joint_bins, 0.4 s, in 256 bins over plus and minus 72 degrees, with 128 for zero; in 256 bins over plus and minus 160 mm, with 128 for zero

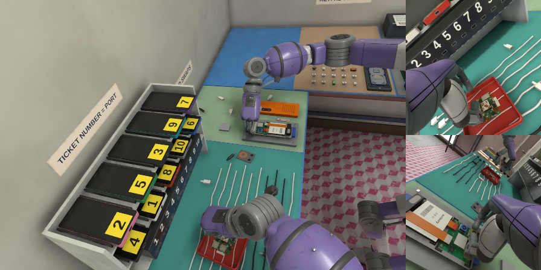R joints 104 41 -71 69 110 -73 -67, 587 -164 29, 0 4 -100, 4 100 4, 2, tips 18 34 106, 18 57 108, 6 44 63, -10 42 56. L joints 116 56 -89 95 67 -54 32, 619 243 62, 0 0 -100, -98 22 0, 12, tips 18 -28 107, 18 -66 108, 6 -44 74, -10 -40 66. Torso joints 336. Base. Camera 500 504 719, 28 -64 -71, -96 -25 -15

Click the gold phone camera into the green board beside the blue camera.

128 128 128 128 128 128 128 12 128 122 131 127 134 131 128 128 128 128 128 128 128 128 128 128 128 128 128 32 128 128 128 128 128 128 128 128 128 128 128 128 128 128 128 128
